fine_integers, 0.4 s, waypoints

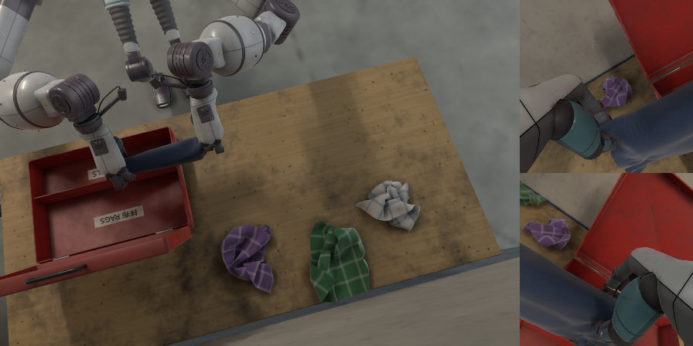R 843 -101 1011, 0 -1 -100, 100 -5 0, 37, tips 20 23 153, 30 81 155, 6 81 155. L 850 147 1025, 1 0 -100, -100 -4 -1, 0, tips 23 -45 154, 31 -65 155, 8 -63 155. Base. Camera 1278 187 2020, -29 6 -96, 30 95 -4
84334,-10107,101133,22714,21676,-83,3735,2042,2315,15332,3041,8096,15533,640,8085,15538,84988,14701,102483,-22632,21665,-137,0,2340,-4469,15415,3127,-6496,15483,799,-6267,15536,0,0,0

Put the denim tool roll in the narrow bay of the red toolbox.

84283,-10117,101278,22714,21687,-97,2247,2423,5987,14363,2884,5767,14694,672,6633,14950,84937,14744,102594,-22634,21666,-153,0,2571,-8024,13868,2909,-4365,14460,717,-4961,14813,0,-1592,1
